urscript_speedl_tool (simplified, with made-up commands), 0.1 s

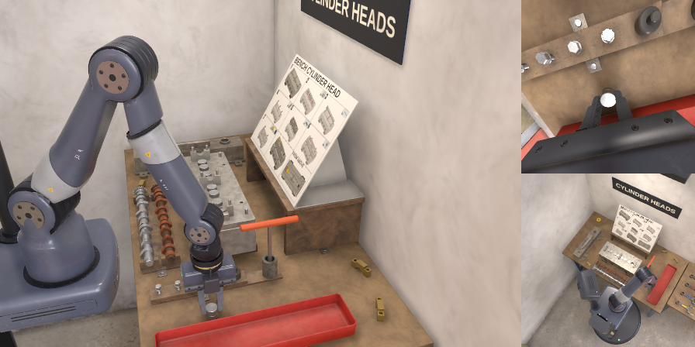R -121 788 794, 0 100 0, 96 0 27, 26. Base. Camera 793, -1 49 87, 100 1 0

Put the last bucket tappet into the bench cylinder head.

speedl(in_tool([-0.002, -0.003, -0.055, 0.00, 0.00, 0.00]), a=5)
rq_move(215)
set_base([0.000, 0.000, 0.00])
